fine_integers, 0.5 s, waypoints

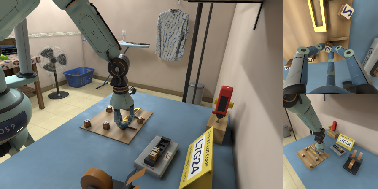R 470 209 39, 4 6 -100, 82 -58 0, 13, tips 0 -26 147, 7 5 147, -8 6 148. Base. Camera 769 -322 442, -35 85 -40, 91 41 5
46994,20909,3871,-27589,-14299,-1021,1331,0,-2568,14732,704,522,14735,-770,557,14795,0,0,0

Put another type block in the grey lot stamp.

47807,20605,8860,-26436,-16606,-964,16,0,-1361,14252,335,-226,14385,-409,-262,14447,1,10,0
